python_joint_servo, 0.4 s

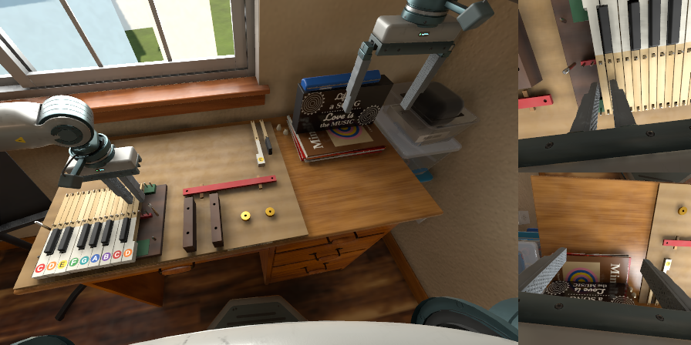R joints 109 55 -88 112 -73 102 -121, 527 -309 281, 0 0 -100, 0 100 0, 128. L joints 100 61 -111 130 -94 78 -105, 458 305 70, 0 0 -100, -11 99 0, 19. Torso joints 649. Base. Camera 130 -6 577, 61 -5 -79, -8 -100 0
right.servo_j([1.900, 0.964, -1.537, 1.955, -1.279, 1.778, -2.116])
right.gripper.move(0.128)
left.servo_j([1.748, 1.060, -1.935, 2.268, -1.643, 1.355, -1.834])
left.gripper.move(0.019)
torso.move(0.649)
base.move(0.000, 0.000, 0.000)

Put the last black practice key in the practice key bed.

right.servo_j([1.899, 0.964, -1.537, 1.954, -1.280, 1.778, -2.117])
left.servo_j([1.778, 0.992, -1.905, 2.233, -1.585, 1.376, -1.810])
